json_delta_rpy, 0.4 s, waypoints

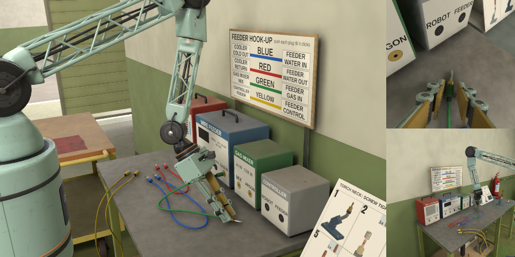R 657 -38 33, 35 -44 -83, -77 -64 0, 28. Camera 117 -1075 726, 37 88 -31, 92 -40 -5

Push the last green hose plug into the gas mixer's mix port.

{"arm": {"position": {"x": -0.3, "y": 0.0, "z": -3.7}, "rotation": {"roll": 0.2, "pitch": -0.1, "yaw": 0.2}}}
